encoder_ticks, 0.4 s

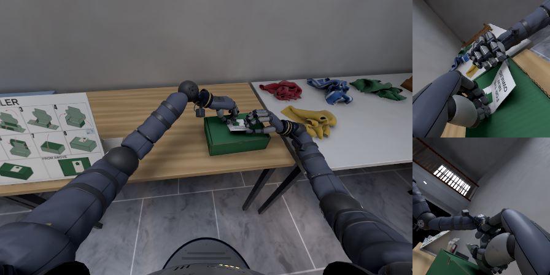R joints 34 28 -17 63 143 -90 -84, 531 -163 902, -8 96 -28, 4 28 96, 15, tips 18 32 124, 21 63 125, 4 62 125, -13 63 122, -27 65 109. L joints 58 6 -45 69 79 -65 -41, 601 -101 874, 6 -33 -94, -16 93 -34, 5, tips 17 -38 124, 21 -57 125, 4 -57 125, -13 -58 121, -28 -60 109. Torso joints 594. Base. Head 0 49. Camera 126 0 1303, 66 0 -75, 0 -100 0
2430,2364,1852,2766,3679,1019,1091,15,18,32,124,21,63,125,4,62,125,-13,63,122,-27,65,109,2708,2121,1533,2837,2943,1312,1582,5,17,-38,124,21,-57,125,4,-57,125,-13,-58,121,-28,-60,109,594,0,0,2048,2049,2601

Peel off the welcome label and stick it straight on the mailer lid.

2441,2360,1850,2746,3676,1012,1088,11,16,32,124,21,58,125,4,57,125,-13,57,122,-27,60,109,2702,2119,1530,2823,2942,1315,1568,25,10,-18,127,21,-57,125,4,-58,125,-13,-58,122,-28,-60,109,594,0,0,2048,2048,2601
